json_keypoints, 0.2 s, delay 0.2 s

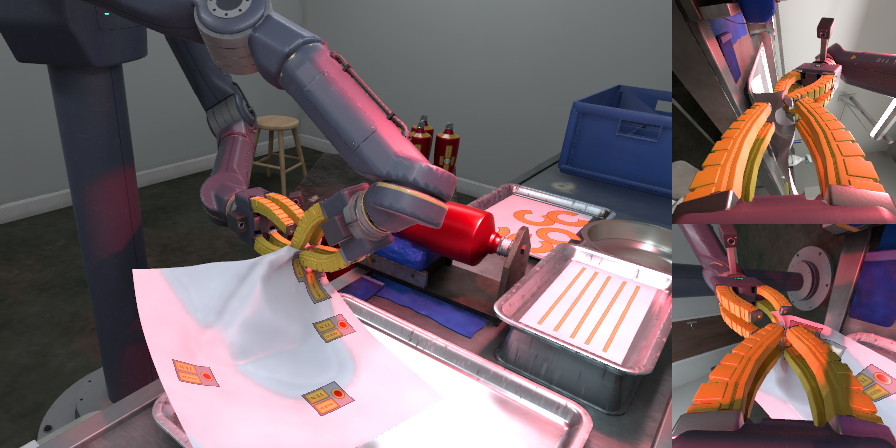R 574 -388 83, -62 46 -63, 50 -38 -78, 0. L 552 -358 81, 74 -67 5, -4 2 100, 29. Camera 702 -1077 449, -11 90 -42, 99 14 4
{"right": {"points": [648.5, -443.5, 158.5, 568.6, -384.1, 90.7, 578.8, -392.0, 74.8]}, "left": {"points": [463.9, -277.3, 75.6, 551.4, -357.6, 105.6, 553.4, -358.7, 57.0]}}

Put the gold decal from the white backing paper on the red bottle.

{"right": {"points": [647.5, -444.0, 159.1, 568.4, -380.0, 94.7, 577.7, -387.6, 78.8]}, "left": {"points": [473.7, -289.8, 74.6, 563.4, -366.7, 106.1, 566.2, -368.3, 58.6]}}
